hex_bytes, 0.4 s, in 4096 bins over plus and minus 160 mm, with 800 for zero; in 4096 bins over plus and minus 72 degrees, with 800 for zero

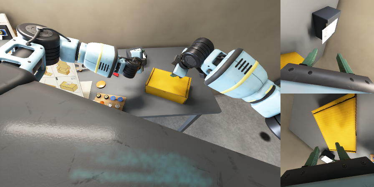R 178 417 426, -5 86 51, -43 45 -78, 53. L 15 452 561, 29 42 86, -6 -89 45, 64. Base. Head 21 56. Camera 584, 0 83 56, 100 0 0

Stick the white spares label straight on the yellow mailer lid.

7FD7FE7FF8008008009D084A7F18716EE8377FC82F800800800800800
